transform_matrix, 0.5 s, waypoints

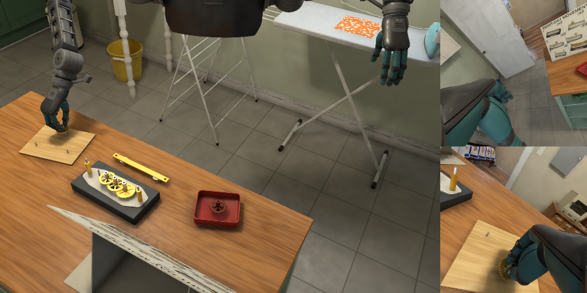R 303 -508 53, 0 1 -100, 87 -49 0, 4, tips 15 36 124, 24 55 126, 6 55 126, -10 40 62. L 381 467 377, 0 0 -100, -100 0 0, 96, tips 15 12 123, 21 -106 124, 4 -106 125, -13 -107 122. Base. Camera 1291 45 906, -73 0 -68, -3 100 3
right matrix: 0.491 0.871 0.004 0.303 0.871 -0.491 0.006 -0.508 0.007 0.000 -1.000 0.053; gripper: 0.004; thumb: 0.015 0.036 0.124; index: 0.024 0.055 0.126; middle: 0.006 0.055 0.126; ring: -0.010 0.040 0.062
left matrix: 0.000 -1.000 0.000 0.381 -1.000 0.000 0.001 0.467 -0.001 0.000 -1.000 0.377; gripper: 0.096; thumb: 0.015 0.012 0.123; index: 0.021 -0.106 0.124; middle: 0.004 -0.106 0.125; ring: -0.013 -0.107 0.122
base: 0.000 0.000 0.000

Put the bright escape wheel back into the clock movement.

right matrix: 0.491 0.871 0.004 0.303 0.871 -0.491 0.006 -0.508 0.007 0.000 -1.000 0.081; gripper: 0.000; thumb: 0.015 0.042 0.123; index: 0.023 0.051 0.125; middle: 0.006 0.052 0.125; ring: -0.010 0.042 0.059
